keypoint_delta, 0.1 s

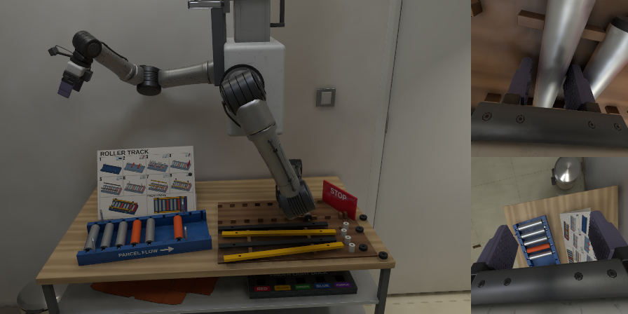R -590 271 1339, -50 87 -2, -3 0 100, 94. L 206 781 1375, 0 100 0, 100 0 4, 43. Base. Camera 810, -1 37 93, 100 3 0

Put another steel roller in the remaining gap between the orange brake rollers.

R500500500 L501501500480500499518500501 B500500500
